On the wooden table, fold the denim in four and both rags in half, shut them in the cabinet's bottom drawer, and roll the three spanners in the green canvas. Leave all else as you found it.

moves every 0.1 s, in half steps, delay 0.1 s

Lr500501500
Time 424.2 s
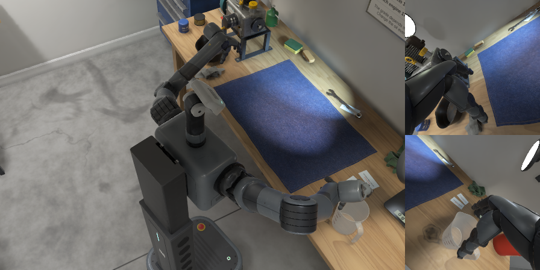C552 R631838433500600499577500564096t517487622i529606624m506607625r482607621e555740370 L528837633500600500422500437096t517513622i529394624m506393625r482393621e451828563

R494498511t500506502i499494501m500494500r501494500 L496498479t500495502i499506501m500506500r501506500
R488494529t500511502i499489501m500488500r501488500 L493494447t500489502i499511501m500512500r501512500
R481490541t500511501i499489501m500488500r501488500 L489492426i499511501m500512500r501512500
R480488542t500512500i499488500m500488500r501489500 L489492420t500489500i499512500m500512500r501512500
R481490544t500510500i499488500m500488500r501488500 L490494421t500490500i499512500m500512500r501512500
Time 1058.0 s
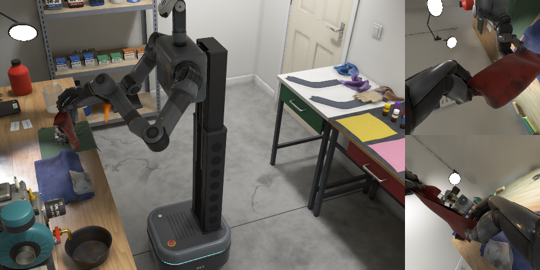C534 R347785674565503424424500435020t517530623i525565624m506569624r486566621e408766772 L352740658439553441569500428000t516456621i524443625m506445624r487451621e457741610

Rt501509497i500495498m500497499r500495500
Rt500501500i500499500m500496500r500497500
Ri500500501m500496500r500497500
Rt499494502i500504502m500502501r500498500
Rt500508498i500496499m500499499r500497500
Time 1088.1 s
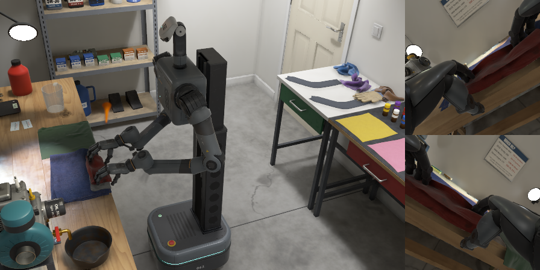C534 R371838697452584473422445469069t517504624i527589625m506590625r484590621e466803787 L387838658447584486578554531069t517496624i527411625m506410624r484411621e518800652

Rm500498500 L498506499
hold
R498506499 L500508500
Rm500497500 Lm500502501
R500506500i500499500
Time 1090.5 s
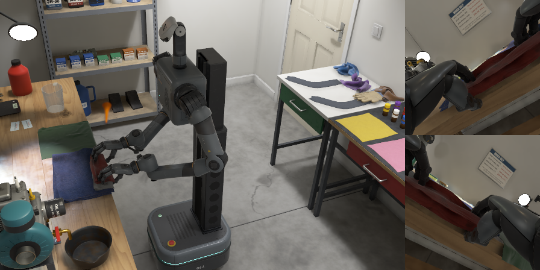C534 R374838698441575469430434472032t517527622i526573624m506579624r485575621e464801793 L390838659437576482571565528052t517484624i527420625m506410625r485423621e520798650

R506506502496498509500t502519493m500489498r501494500 L505504503496500509500t500497500i500505500
R503508502496500509500t501507499i499488498m500493500r501493500 L503504502496500509500t500497500i499505500
R502508501496500509500t500497502i499492499m500496500r501493500 L502504501496500509500t500496500i499506500r500504500
R502508501497500508500t499490504i500496500m500498501 L503504499496500509500i499506500r500505500
R501508503497500508500t499486505i500499501m500499501r501494499 L503502502497500508500t500496500i499506500
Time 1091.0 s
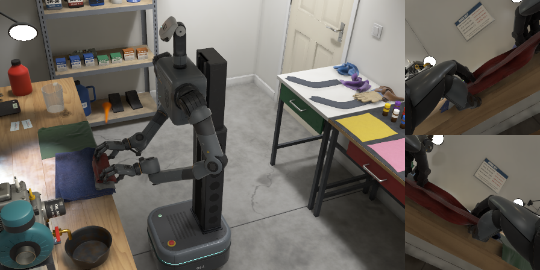C534 R376838698434567466438426475011t518540619i525566624m506570624r486568622e459800797 L391838659430569479564573525046t517479624i526424625m506410625r485426621e519797645

R503508502498500506500 L503502502497500508500t500498499i500504499m500502500r500497499
R503506502498500506500t499493502 L504504501497500508500t501486497i499511498m500506500r500497499
R502506501497500508500m500498500r500498499 L504504501497502508500t502473491i499518495m500511499
R502506501496500507500 L502504501497502508500t504466487i498523493m500512498
R502504501498500503500 L502506501t503474488i498523493m500511498r500503500
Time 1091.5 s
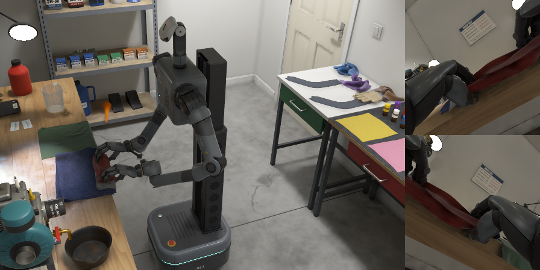C534 R376838699429561464444420477024t517528623i525567625m506571625r486567621e455800799 L392838660425562478558578523020t518460619i526431624m506418624r485425621e518797642

Rr500499500 Lt502485494i498520494m500507499r500505500
Lt501492497i498519495r501506500
L503508499499500497500t501496500i498518496m500501501r500505500
Lt500501502i499515498m500499501r500504500
Lt500504502i499513498m500498501
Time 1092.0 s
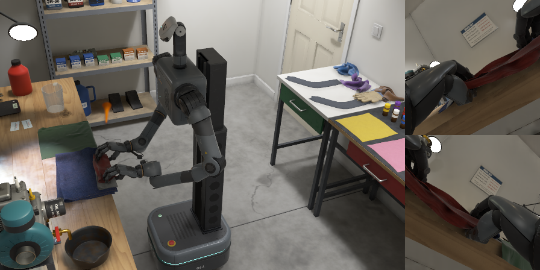C534 R376838699428560463445420478024t517528623i525567625m506570625r486567622e454800799 L392838660424560478556580523011t518456619i526431625m506426623r485430621e517797641

L500506500t500504501i499511498r500504500
Lt500504501i499510498
Lt499504501i499509498m500499500
Lt499504502i499507499
Lt500504502m500499501
Lt500503501
Lt500502501i499506499
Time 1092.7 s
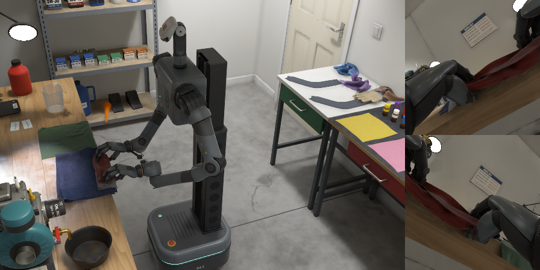C534 R376838699428560463445420478024t517528623i525567625m506570625r486567622e455800799 L392838660424560477556580522021t517465623i525432626m506423624r486433621e517797641

hold
R500502500500500500500t501507499i500494499m500496499r500498499 L500508500498500499500t500494498i499510497m500502499
R500502500499500502500t502519494i499487496m500493497r500496499 L500508500499500502500t502482493i499517495m500505498r500503500
R500500500498500503500t503527490i499483494m500490497r500495498 L500506500498500503500t504470486i498524491m500509497
R500500500499500504500t502523490i499484494m500491497 L502506501498500503500t504472486i498526491m500509498
R502502501499502504500t502516493i499485495r500497499 L504506501498500503500t504477488
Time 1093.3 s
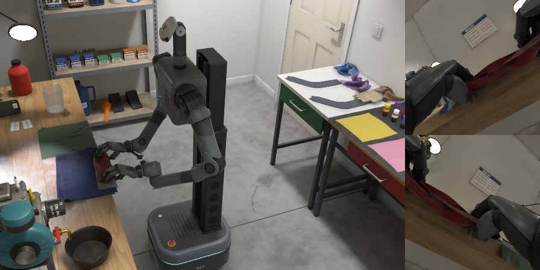C534 R376837699427558463446418479007t518541620i525563624m506566623r486565621e454800799 L392837660422558477554581522010t517457620i525433625m506428623r486434622e517797641

Rt502514494i499485495m500493498 L504506501498500503500t504479489r500503499
R500502500498500503500t502515493i499484494m500492497 L502506501497500501500t504480490r500504499
Rt502516492i499482493m500491497 L500506500497500501500t500506502i499508498m500500501
R500502500t502518491i498481493m500490497r500497500 Lt502494498i499515496m500503500r500504499
Lt501502501i499509498m500500501
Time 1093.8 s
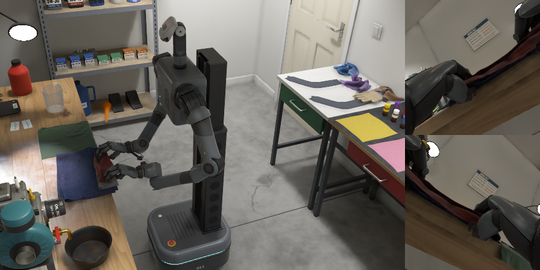C534 R376837699425554462450416480002t518545619i525562624m506565624r486563620e453800799 L392837660420554475550584520009t517457621i525433626m506430624r486435621e516797640

Rt502517492 Lt502489496i499514496m500502500
R500500500500500500500r500497499 L500500500500500500500t503483493i499517494m500504499
Ri499482493
Rr500497499 Li499518494
hold
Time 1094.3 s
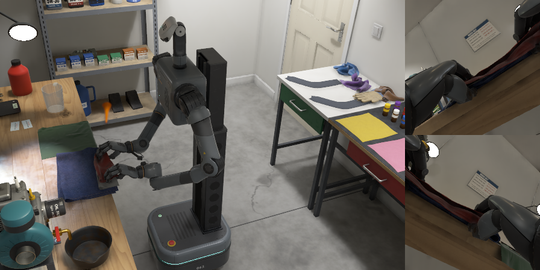C534 R376836699425554462450416480002t518544619i525562624m506564624r486562620e453800799 L392837660419554475550584520006t517455620i525434625m506431624r486436621e516797640

hold
Rt502515493i499483494m500492497 L500504500t500510503i500503499m500502501r500503500
Rt502514494i499484494r500498500 Lt500519503i500500499m500503501r500498500
R500502500502500497500t501506498i499490496m500495498r500501500 L500502500501500496500t500523503i500499499m500502501r500496500
R499500502502500494500t500492503i500499499m500499500r500503500 L498498499502500494500t500518501m500501500r499494499
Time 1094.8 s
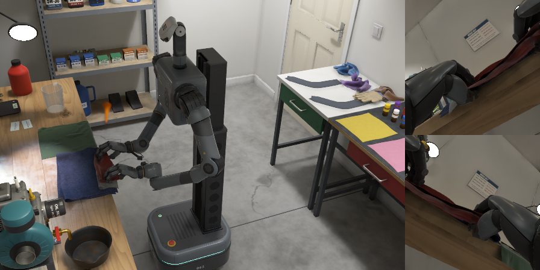C534 R376836699425554462450416480002t518544619i525561624m506564624r486562620e453800799 L392837660420554475550584520017t517467623i525434625m506433625r486436621e516797640

R499498502502500494500t499484504i500505500m500502500r500505501 L498496499504500493500t500505500i500499500r500497500
R497498501503500495500t499483504i501506501m500503501 L499496497504500493500t500498500
R497496501502500497500t499486502 L498496499502500494500r500501500
Rt500494500r500502500 L500496500t500501500i500496500m500496500r500497500
R502498501499500502500t500493500i501506500m500506500r499507500 L502498501499500502500t500506500i501493500m500492500r499493500
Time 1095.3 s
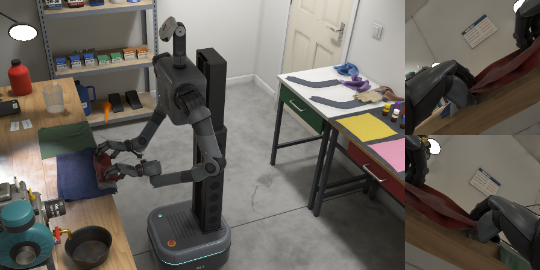C534 R376836699427558463446418478024t517526624i525567625m506567625r486567621e454800800 L392836660423559477555581522025t517475624i525433625m506433625r486432621e518796641

R502500501497500508500t500494500i501507500m500508500r499508500 L502500501497500508500
R502500501496500509500 L502502501496500509500
R502502501496500509500m500503500 L502502501496500509500r500499500
R502502501495500511500 L502502501495500511500
R503500499496500509500t500498500i500501500m500501500r500501500 L502502501495500511500t500502500i500498500m500498500r500498500
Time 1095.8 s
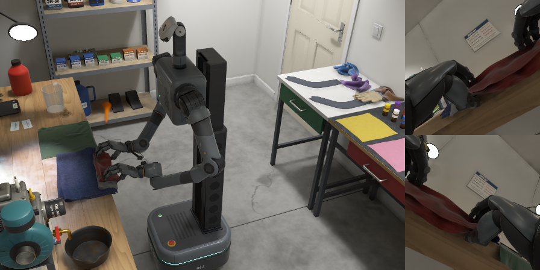C534 R377836700423551462452414481038t517520624i526574625m506574625r485575621e452800800 L392836660419553475549585519039t517481624i526426625m506425625r485425621e516797640

R501500498498500506500t500493500i501507500m500507500r499507500 L500500500t500508500i501492500m500492500r499492500
R498500499t500491500i501509500m500509500r499509500 L498500499501500503500t500509500i501491500m500491500r499491500
L498498499
hold
R498498499 L500498500
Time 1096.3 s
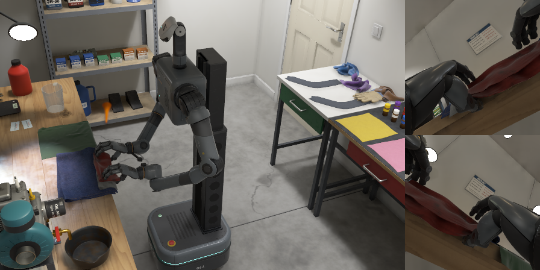C534 R376836699421548461456412482055t517511624i527583625m506583625r484583621e450800799 L392836660417549474545587518057t517490624i527417625m506416625r484416621e514797639

Rt500498500i500502500m500502500r500502500 L498498499t500502500i500498500m500498500r500498500
R496498499501500496500t500493500i501506500m500506500r499506500 L497500498499500497500t500506500i501494500m500494500r499494500
R494500498503500492500t500494500 L495500497502500494500t500506500
R495502497504500491500 L494500498504500491500
R497500498504500491500 L494500498504500491500
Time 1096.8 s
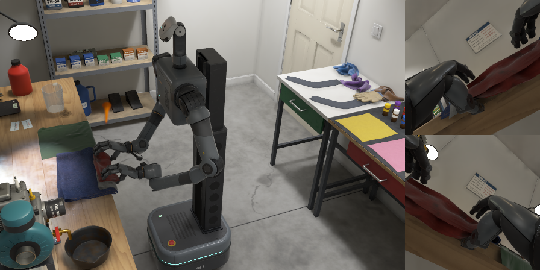C534 R375836699423551462453414481066t517505624i527588625m506588625r484589621e451800799 L391836659418552475548586519067t517495624i527411625m506411625r484411621e515797639

R496500499504500491500 L495502497504500491500
R494502498503500492500 L495502497503500492500
R495506497502500494500r500499500 L497506498503500495500
R497510498 L498510499503500495500
R498512499502500497500 L498512499
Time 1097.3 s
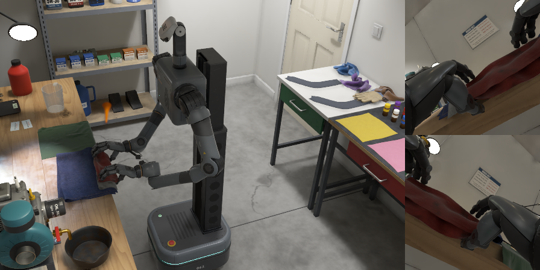C534 R374837698427558463446418479068t517504624i527589625m506589625r484589621e453800799 L390837659422558477554581522069t517496624i527411625m506410625r484410621e516797640

R498510499502500497500 L497512501499500497500
R498510499501500496500 L497510501501500496500m500501500
R498510499 L500510500
R499506502501500498500 L500506500501500498500i500501500
hold
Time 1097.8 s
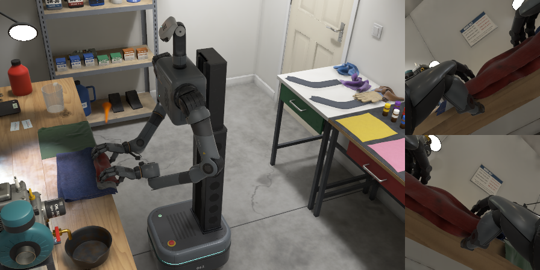C534 R374840698429560464444420478068t517504624i527589625m506589625r484589621e452801798 L390840659424561477556580522069t517496624i527410625m506411625r484410621e515797641

hold
L500500500
hold
Ri500501500r500501500
R500502500i500500499 L500502500
R500506500 L500506500
R501506498 L500508500
R501506498 L500508500
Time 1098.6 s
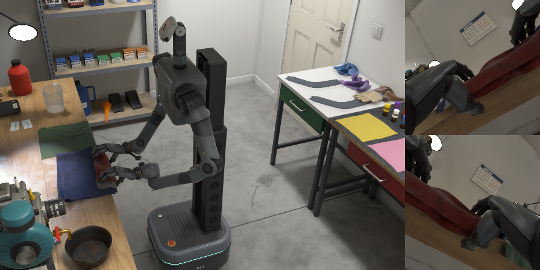C534 R374841699429560464444420478068t517504624i527589624m506589625r484590621e452801798 L390841659424561477557579522069t517496624i527411625m506411625r484410621e515798641

R500508500i500500501 L500508500
R500508500 L500508500
Rr500499500
R498504499m500499499
R498504499 L498506499m500503500
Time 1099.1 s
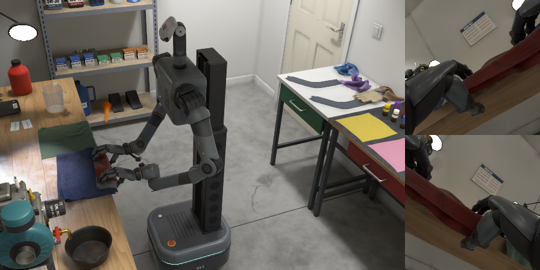C534 R374842698429560464444420478069t517504624i527589625m506590625r484590621e452801797 L390842659424560477556580522070t517496624i528410624m506409624r484410621e514798640

R500504500r500499499 Li500502501m500504500
R500504500r500499499 L500506500
R499504502m500500501
R498504499r500499500 L498508499i500503500m500505500
R498506499
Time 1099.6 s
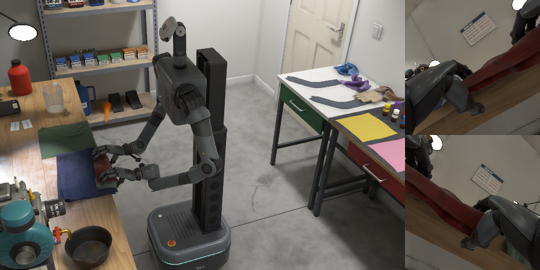C534 R374843698429560464444420478069t517504624i527590625m506590624r484589620e451801797 L390842659423560477556580522071t517496624i528409625m506408624r484410621e514798640

Rt500501500i500501500r500497501 Li500504500m500506500
Rt500505500i500498500m500498500r500495501
Rt501510500i500496500m500497499 Lm500507500
Rt501510500i500495500m500496499 Li500504500
Rt500506500m500496500r500495500 Li500505500m500507500
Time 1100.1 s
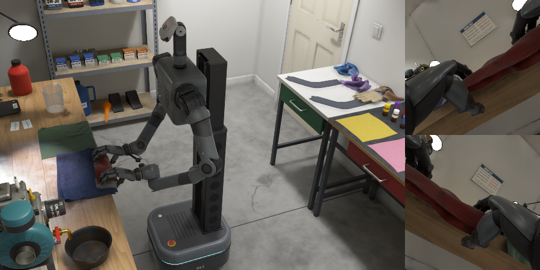C534 R374843698428560464444420478062t517510624i527589625m506589624r484588621e451801797 L390842659423560477556580522070t517496624i528410625m506409624r484410621e513798640

Rt500501500i500496500m500495500r501493500 Lm500508500
hold
Rt500498500r500500499
R502508501500500500500 L503508499500500500500m500508500
R503510502498500503500t500498500 L504510501499500502500
R505508503497500508500t500498500r500499500 L504510501497500505500
R505508503497500508500 L506510502498500506500i500505500m500509500
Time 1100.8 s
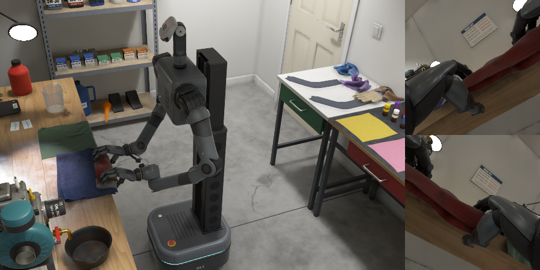C534 R374843698427558463446419479059t517512624i527588625m506588624r484588620e450801797 L390842659422558476554581522070t517496624i527411625m506409625r484410621e513798640

R506508502497500508500r500499501 L508510503498502506500
R506508502497500508500t500499500 L508510503496502507500
R506508502496500507500i500498500 L508510503496500507500
R506508502497500508500r500500499 L506510502498500506500
R506508502497500508500r500501500 L506508502498500506500m500509500
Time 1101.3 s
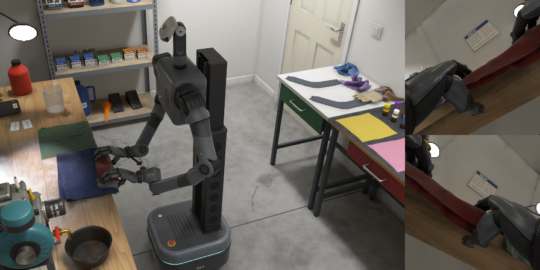C534 R375844699422550461454413482061t517511624i527588625m506588624r484588621e448801796 L391843660417550474547586518069t517496624i527412624m506410625r484410621e511798639

R506508502497500508500r500500499 L508510503497500508500m500509499
R503508502497500508500r500499500 L508510503497500508500i500503501
R503508502497500508500t500499500r500499500 L506508502496500507500
R506506502497500508500 L506508502496500507500
R506508502496500509500 L506510502497500508500
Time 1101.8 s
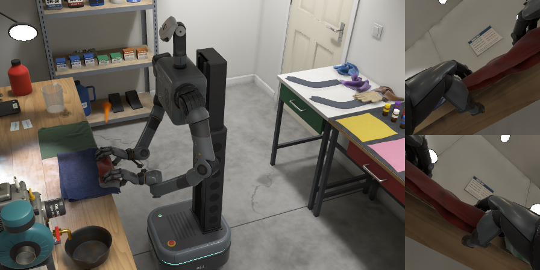C534 R376844699418542460461409485061t517510624i527588625m506588624r484588621e446802794 L392843660414542473539591515068t517496624i527412625m506411625r484410621e509799640

R506508502496500509500 L506508502496500509500
R506506502497500508500 L504508501496500509500i500502500
R504506501498500506500 L504508501m500507499
L502506501499500502500
Li500501500
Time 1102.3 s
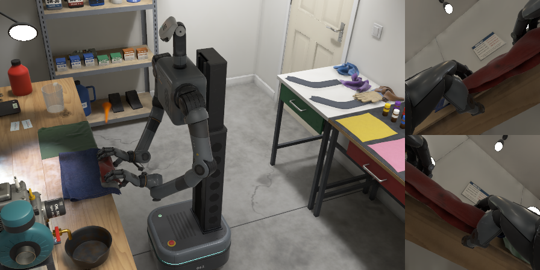C534 R377845700415534459468406487062t517510624i527588625m506588624r484588621e445803792 L393843660411535472532594513068t517496624i527412625m506412625r484410621e506800640

hold
Lm500506499
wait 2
Li500501499
Lm500506499
Li500500499
hold
Rt500502500i500496500m500495500 Lt500499500i500505501m500504500r500502500
R500502500t501513499i499490500m500492500r500498500 L501502498t500493500i499507501m500501500r500505500
R500498500499500497500t502527496i499482499m500488499r500496500 L500500500t500491500
R499496502501500496500t503536491i498476498m500485498r500494500 L500498500t500496500m500501500r500505500
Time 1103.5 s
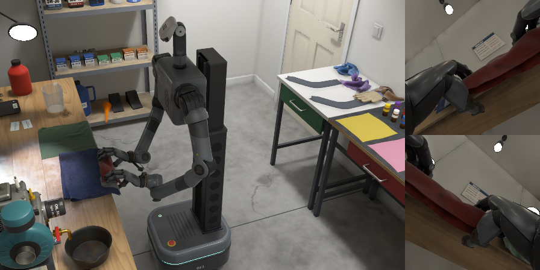C534 R377844700415534459468406488054t517516623i527586625m506587625r484587621e445803792 L393843660410534472532594513065t517493624i527413625m506411624r484413621e506800640

R499498502t502530490i498476496m500484497r500494500 L498498499t500496500i500499500r500505500
R499502502503500495500t501515495m500485498 L499498497i500502500m500501500
R501504503t499498502i499484497m500488499r500497500 L498498499501500498500t501484499i499509500m500505500
R501506503503500495500t498487506i499490499m500492500r500498500 L497496498t502471494i499518498m500510499
R499506502503498495500t498484506i499494500 L497496498t503464490i498523497m500513499r500504500
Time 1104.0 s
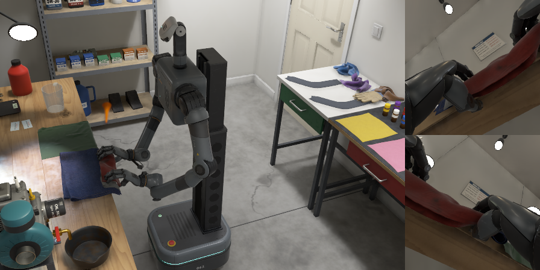C534 R377842699416536459467407487010t519547616i526574624m506575624r484581621e445802794 L393842660411535472533594513055t517486624i527415625m506413624r484417621e507800640

R499504502503498495500t499491504i499493500m500493500r500499500 L498498499499500497500t503470489i498524495m500515498r501508500
R499504502502500494500t500497501r500499500 L498500499t502481493i498524495m500514498r501510500
R497502501503500492500 L501502498501502496500t500493498m500512498r501511500
R497502501504500493500t500499500m500494499 L503504499502502494500t499501502i499517497m500509499r501508500
R497502501503500495500t500497501i500496499m500495499 L503504499502500494500t499506504i499513498r501506500
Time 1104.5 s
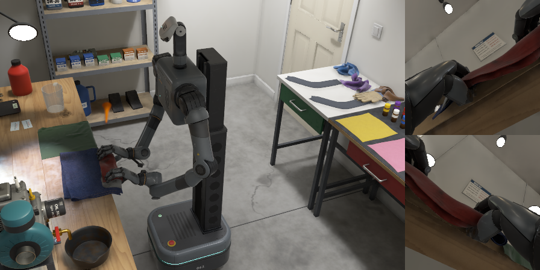C534 R377841699418539459463408486021t518534621i526571625m506572625r485579621e446801796 L392840660411535472533594513008t520452616i526428624m506426624r485428621e508799639

R497502501502500494500t500495501 L501504498t499508504i499510499m500505500r501506499
R497500501502500494500i500498500m500497500 L501504498502500494500t499509504i499507499
R497498501502500494500t500498501i500497500 L501504498t499504502i499508499m500504500r500505499
R497498501503500495500t501511497i499492498m500494498r500498500 L501502498502500494500t500492497i499513496m500507498
R497498501503500495500t502524492i499485496m500491497r500496500 L500500500503500495500t502481492i499518495m500510498r500505500
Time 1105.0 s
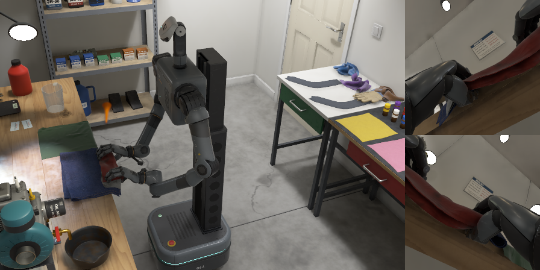C534 R377840699420544460459410484023t518530622i526569625m506569625r485579621e447801797 L392839660412538473536592514016t518463621i525431625m506430624r486433621e509798638

R499498502503500492500t503531486i498481493m500488496r500495499 L501502498503500495500t502483493
R499500502t503523489i499483494r500495499 L503502499502500494500t502489495i499515496
R500500500502500494500t502517491i499483494m500490497r500495499 L503502499503500492500t501491497i499514496r500504499
R500500500503500492500t502516492 L501502498503500492500t501493498i499512497m500506498
R499500502504500493500t502515493i499484495r500497500 L501500498502500494500t501495498i499511497
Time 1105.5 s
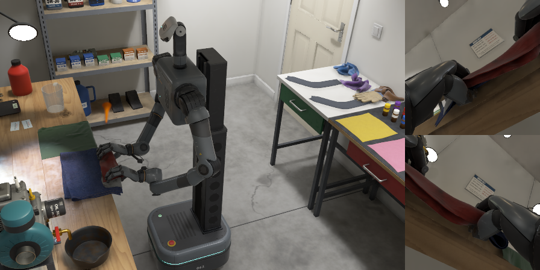C534 R376838699422548460455412483004t518545618i525565624m506565623r485573620e448800799 L392838660413542474540590516007t518457620i525435625m506433624r486436622e511798638

R501502503503500495500t502516493i499483495m500490497r500497500 L501500498502500494500t501493498i499512497r500504500
R502502501t503518491i498482494m500489497 L501500498t503482492i499518494m500509497
R500502500499500502500t503519490i498481493m500488496r500497500 Lt503476488i498521492m500511496
R500502500498500503500t503520490i498480493r500497500 L500502500i498521492
R500504500499500504500m500488496 Lt504477488r500503499
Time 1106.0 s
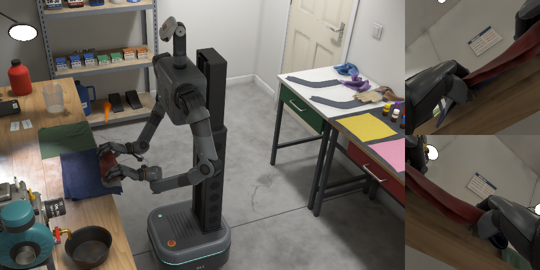C534 R376837699422549461454413482002t518545619i525564624m506564624r486568620e449800799 L392837660415545474542589517005t517457620i525436625m506434624r486438622e512797638

R500504500499500504500r500497500 L498504499500500500500i498522492m500511497
R497502501498500503500i498480493m500487496 Lt504477487m500512496
R497502501498500503500t503521489i498479492r500498500 L500502500500500500500r500503499
R497502501498500506500m500487495r500498500 Lt504477488r500504499
Rr500498500 L498504499t503478489
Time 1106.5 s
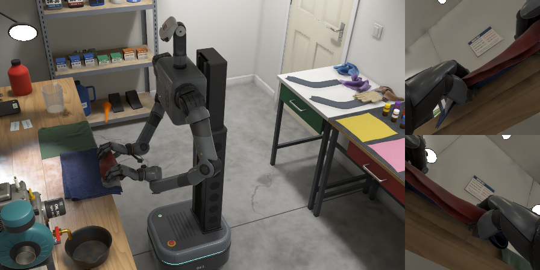C534 R376837699420546460457411483002t518545619i525564624m506564625r486565620e448800799 L392836660414545474542589516005t517456620i525436625m506435624r486439622e512797637

Rt503521489r500498500 Lt503479490i498521492m500511496
Rt503520490r500498500 Lt503480490
Rr500498500 Lt503480491i498520493
Rt503521489r500498500 Lt503478489i498521492m500511496
Rt503522489i498479492m500487495r500498500 Lt504476487i498523491m500512495
Rr500497500 Lt504475487
hold
Rt503523488i498478491m500486494r500497499
Rr500496499
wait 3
R498492499499502497500 L503496499
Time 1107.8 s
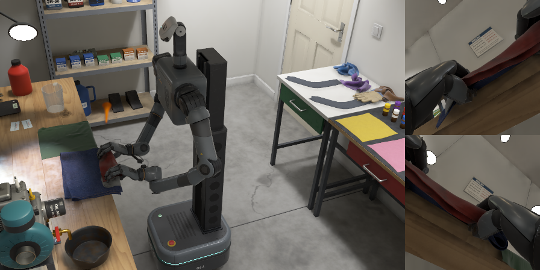C534 R376837699420544460459410484002t518545620i525563625m506563625r486560620e447800798 L392836660414544474542590516005t517456620i525436625m506435625r486440622e512797637

R500482500 L504488501501498498500
R502478501501500498500r500497499 L506484502
R505476503501500498500r500497499 L506480502i498524491r500504499
R503472502502502497500 L504476501499500497500t504476487
R500476500e517498504 L500476500t500499500i499509497m500503499r500502499
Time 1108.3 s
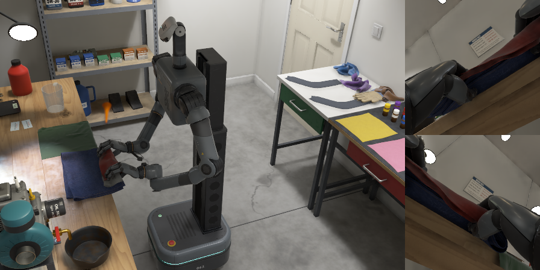C534 R377833700420546461457411483001t518545620i525563625m506562625r486558620e449800800 L393833660415545474542589517003t517455620i525435625m506436624r486440622e514796637

L500488500501500498500t502486494i499516494m500507497
Rr500498500 Lt504474486i498524490m500511495
R500500500498500499500 Li498522491
Lr500502500
R500500500500500500500r500497499 Lm500511496
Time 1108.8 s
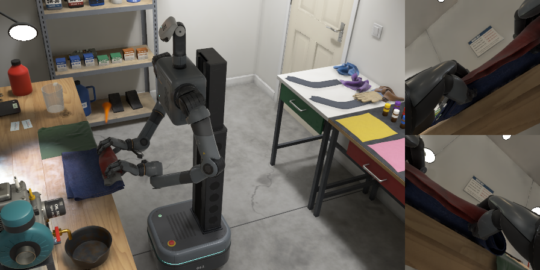C534 R377830699421547461456412483001t518545620i525563625m506562625r487556620e451799801 L393830660416547474544588517004t517456621i525436625m506436624r486440621e516795637

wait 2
Li498523491
hold
R502494501 L500494500
R502480501501500498500 L500480500501500498500m500511495
R500470500502498497500 L498468499502500497500
R500466500501498496500 L498462499502500497500
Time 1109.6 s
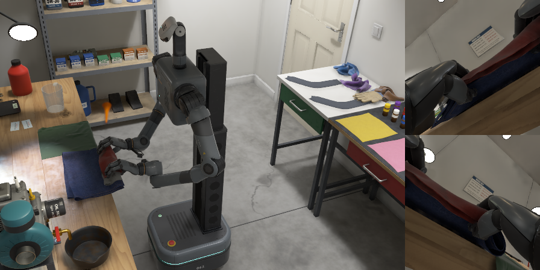C534 R377828699421548462456412483001t518545620i525563625m506562625r487555619e452799801 L393829660416548474544588518003t517456621i525436625m506436625r486441622e516795637

R499466502502498494500 L497464501501500496500
R496464499502500494500 L496464499502500494500
R494464498503500495500 L493464496502500494500
R492464497503500495500 L492464497503500495500
R492464497502500494500 L492464497503500495500
